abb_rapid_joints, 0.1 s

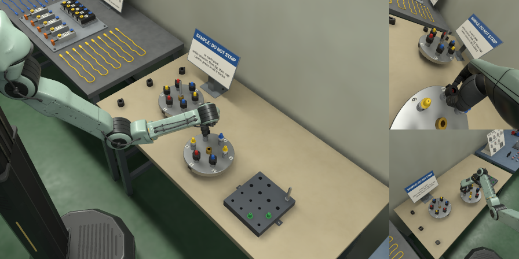R joints 0 35 72 35 -94 -68, 694 126 1000, 0 0 -100, 26 96 0, 15, tips 20 32 148, 20 80 150, 8 54 75, -13 52 67. Torso joints 768. Base. Camera 502 -1016 2328, 8 65 -75, 99 -13 0
MoveAbsJ [-0.2,34.6,71.8,35.5,-94.0,-68.1], vmax, fine, tool0;
g_MoveTo 15.3;
Set_thumb [19.7,32.4,148.5];
Set_index [20.3,79.7,149.6];
Set_middle [8.4,53.8,75.5];
Set_ring [-13.3,52.0,67.3];
Set_torso [768.0];
Set_base [0.0,0.0,0.0];

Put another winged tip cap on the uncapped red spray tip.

MoveAbsJ [-0.2,34.4,71.4,35.5,-93.6,-68.4], vmax, fine, tool0;
g_MoveTo 0.4;
Set_thumb [21.1,43.5,146.2];
Set_index [21.3,70.0,147.0];
Set_middle [8.4,53.8,76.3];
Set_ring [-13.3,51.4,67.5];
Set_base [0.1,0.0,0.0];
